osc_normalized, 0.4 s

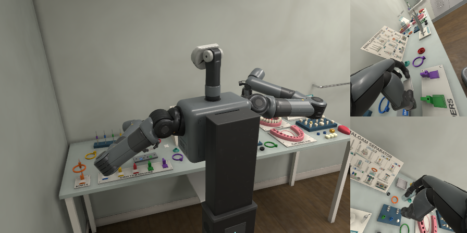R 419 -431 1182, 0 1 -100, 95 -32 0, 17, tips 17 23 124, 26 69 125, 6 44 75, -13 40 67. L 467 193 961, 2 -3 -100, -39 92 -3, 19, tips 17 -22 108, 26 -69 109, 6 -45 65, -13 -42 58. Base. Camera -854 480 1754, 87 -30 -40, -34 -94 -4

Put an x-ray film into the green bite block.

[0.000, 0.000, 0.000, 0.000, 0.000, 0.000, 0.66, 0.000, 0.000, 0.000, 0.000, 0.000, 0.000, 0.000, 0.000, 0.000, 0.000, 0.000, 0.000, -0.259, 0.125, -0.251, 0.000, 0.010, -0.406, 0.93, 0.000, 0.000, 0.000, 0.000, 0.000, 0.000, 0.000, 0.000, 0.000, 0.000, 0.000, 0.000, 0.000, 0.000, 0.000]
